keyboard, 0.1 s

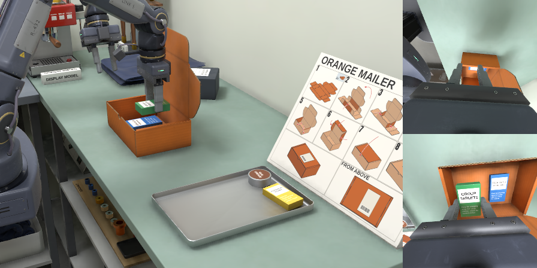R -127 512 1329, 0 100 -1, -46 1 89, 49. L -282 475 1529, 19 91 -38, 89 0 45, 35. Base. Camera 625, 0 41 91, 100 0 0

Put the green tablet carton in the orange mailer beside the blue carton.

R> a1 w1 x2
